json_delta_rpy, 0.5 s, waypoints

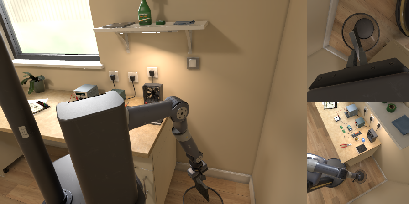R 85 -525 513, 1 -22 -98, -4 98 -22, 11. Camera -569 36 1466, 81 -37 -45, -45 -89 -7

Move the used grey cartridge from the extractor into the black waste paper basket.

{"arm": {"position": {"x": 0.0, "y": 0.0, "z": 0.1}, "rotation": {"roll": 0.1, "pitch": -0.1, "yaw": 0.0}, "grip": 0.27}}
